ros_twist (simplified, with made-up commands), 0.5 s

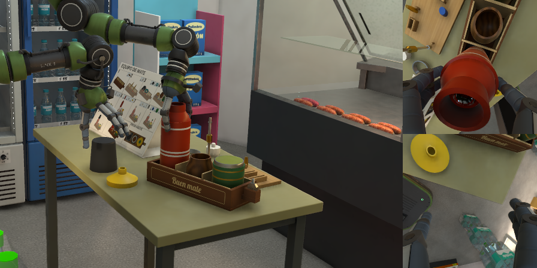R 396 -150 176, 32 -27 -91, 71 -57 41, 126, tips 0 -75 146, 12 74 147, -12 74 147. L 604 -27 191, 8 9 -99, -58 -81 -12, 81, tips 0 49 145, 12 -49 146, -12 -49 146. Base. Camera 433 -1788 666, 13 95 -28, 99 -13 5

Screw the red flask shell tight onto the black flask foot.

right_twist: {linear: {x: 0.000, y: 0.000, z: 0.000}, angular: {x: 0.00, y: 0.00, z: 0.00}}
right_gripper: {position: 0.126}
right_thumb: {thumb_x: 0.000, thumb_y: 0.000, thumb_z: 0.000}
right_index: {index_x: 0.000, index_y: 0.000, index_z: 0.000}
right_middle: {middle_x: 0.000, middle_y: 0.000, middle_z: 0.000}
left_twist: {linear: {x: 0.000, y: 0.002, z: -0.002}, angular: {x: -0.02, y: 0.00, z: -1.99}}
left_gripper: {position: 0.066}
left_thumb: {thumb_x: 0.000, thumb_y: 0.000, thumb_z: 0.000}
left_index: {index_x: 0.000, index_y: 0.000, index_z: 0.000}
left_middle: {middle_x: 0.000, middle_y: 0.000, middle_z: 0.000}
cmd_vel: {linear: {x: 0.000, y: 0.000}, angular: {z: 0.000}}
